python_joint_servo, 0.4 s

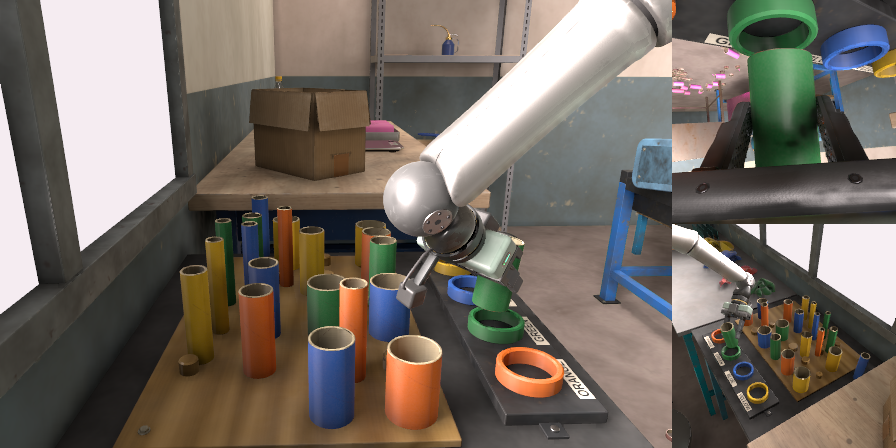R joints -3 46 -8 90 -29 85 -28, 484 -146 98, -59 -53 -61, 63 -78 7, 48. Torso joints 469. Base. Camera 723 465 363, -4 -95 -30, -100 4 0
arm.servo_j([-0.052, 0.802, -0.146, 1.576, -0.514, 1.481, -0.493])
arm.gripper.move(0.048)
torso.move(0.469)
base.move(0.000, 0.000, 0.000)

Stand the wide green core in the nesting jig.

arm.servo_j([-0.080, 0.867, -0.153, 1.587, -0.598, 1.517, -0.547])
arm.gripper.move(0.045)
